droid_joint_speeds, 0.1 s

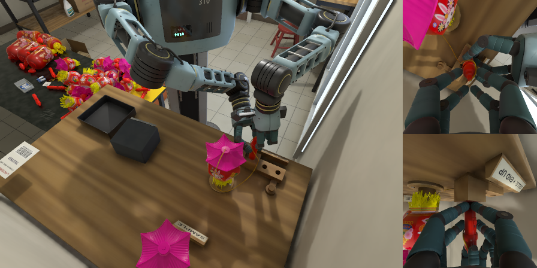R joints 85 -11 -121 92 25 -91 34, 488 95 874, 89 -3 -45, 4 100 0, 1, tips 19 -8 130, 19 9 130, -19 15 131, -19 -14 130. L joints 84 29 -85 92 -100 97 -131, 499 114 930, 4 11 -99, -97 23 -2, 23, tips 19 19 131, 19 -20 131, -19 -9 132, -19 8 132. Torso joints 672. Base. Camera 849 -162 1465, -61 15 -78, 26 97 -1

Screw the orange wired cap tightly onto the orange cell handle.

[0.00, 0.00, 0.00, 0.00, 0.00, 0.00, 0.00, 1.00, 0.000, 0.000, 0.000, 0.000, 0.000, 0.000, 0.000, 0.000, 0.000, 0.000, 0.000, 0.000, -0.07, -0.03, 0.09, -0.07, 0.12, 0.12, 1.43, 0.67, 0.000, 0.000, 0.000, 0.000, 0.000, 0.000, 0.000, -0.045, -0.001, 0.000, 0.045, -0.002, 0.000, 0.000, 0.000, 0.00]
